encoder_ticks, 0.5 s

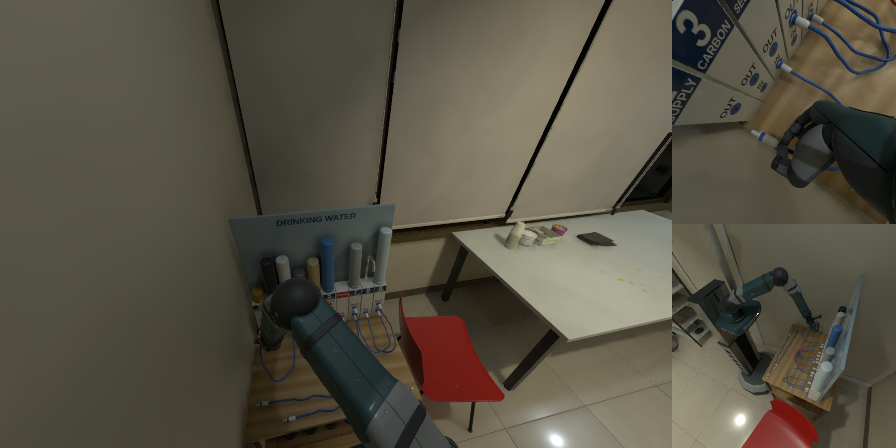R joints -34 63 94 -1 132, 567 362 898, 33 76 -56, 14 -62 -77, 0, tips 18 38 106, 19 53 108, 7 45 62. Torso joints 802. Camera 28 157 1775, 83 -16 -54, -19 -98 0
1659,2762,3117,2031,3550,0,18,38,106,19,53,108,7,45,62,802

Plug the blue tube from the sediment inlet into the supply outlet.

1674,2818,3041,2017,3665,0,19,47,102,20,45,103,7,44,63,802
